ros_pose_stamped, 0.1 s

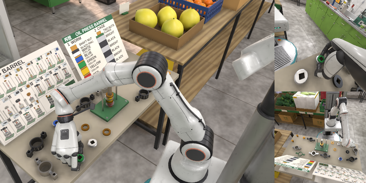R 496 172 2, -16 -7 -98, -42 91 0, 20, tips 24 37 154, 24 96 156, 9 62 98, -14 57 88, -30 57 79. Base. Camera 73 635 959, 27 -69 -67, -91 -41 6
pose: {position: {x: 0.4964, y: 0.1720, z: 0.0024}, orientation: {x: 0.216, y: -0.972, z: 0.018, w: 0.086}}
gripper: {position: 0.0199}
thumb: {thumb_x: 0.0237, thumb_y: 0.0375, thumb_z: 0.1545}
index: {index_x: 0.0243, index_y: 0.0957, index_z: 0.1558}
middle: {middle_x: 0.0090, middle_y: 0.0618, middle_z: 0.0976}
ring: {ring_x: -0.0139, ring_y: 0.0573, ring_z: 0.0875}
little: {little_x: -0.0299, little_y: 0.0568, little_z: 0.0788}
base: {forward: 0.0000, left: 0.0000, turn_left: 0.000}

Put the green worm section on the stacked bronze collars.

pose: {position: {x: 0.4962, y: 0.1721, z: 0.0080}, orientation: {x: 0.216, y: -0.972, z: 0.018, w: 0.086}}
gripper: {position: 0.0050}
thumb: {thumb_x: 0.0249, thumb_y: 0.0529, thumb_z: 0.1490}
index: {index_x: 0.0269, index_y: 0.0803, index_z: 0.1493}
middle: {middle_x: 0.0090, middle_y: 0.0617, middle_z: 0.0938}
ring: {ring_x: -0.0138, ring_y: 0.0582, ring_z: 0.0836}
little: {little_x: -0.0299, little_y: 0.0577, little_z: 0.0759}
base: {forward: 0.0002, left: 0.0000, turn_left: 0.000}
